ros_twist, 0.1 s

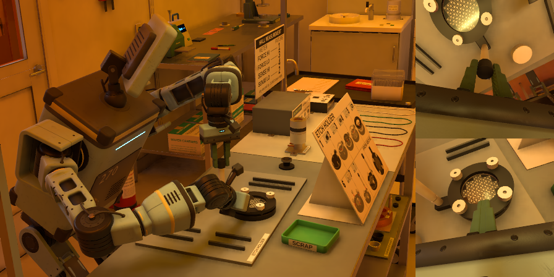R 572 -44 55, 10 82 -56, 99 -11 1, 0. L 473 19 151, 1 -1 -100, -73 -68 0, 25. Base. Camera 1175 -1489 832, -42 84 -34, 90 43 -5

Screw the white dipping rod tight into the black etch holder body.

right_twist: {linear: {x: 0.000, y: 0.000, z: 0.000}, angular: {x: 0.00, y: 0.00, z: 0.00}}
right_gripper: {position: 0.000}
left_twist: {linear: {x: 0.000, y: 0.000, z: 0.000}, angular: {x: 0.01, y: -0.01, z: -1.94}}
left_gripper: {position: 0.000}
cmd_vel: {linear: {x: 0.000, y: 0.000}, angular: {z: 0.00}}
